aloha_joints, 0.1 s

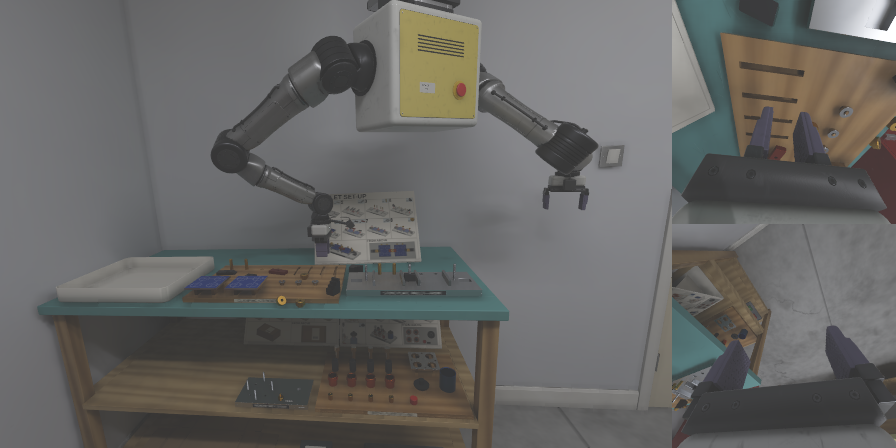R joints -54 0 72 113 51 -90 -11, -119 -560 1038, 1 0 -100, -76 -65 -1, 94. L joints 52 42 -118 114 35 -61 -32, 259 191 913, 0 0 -100, -80 60 0, 28. Torso joints 760. Base. Camera -714 638 1228, 87 -45 -20, -47 -88 -4
[0.914, 0.734, -2.062, 1.995, 0.619, -1.066, -0.551, 0.30, -0.941, 0.000, 1.259, 1.976, 0.886, -1.575, -0.200, 1.00, 0.760, 0.000, 0.000, 0.000]

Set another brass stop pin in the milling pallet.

[0.962, 0.830, -2.033, 1.915, 0.730, -0.963, -0.618, 0.30, -0.941, -0.001, 1.259, 1.977, 0.885, -1.575, -0.199, 1.00, 0.760, 0.000, 0.000, 0.000]
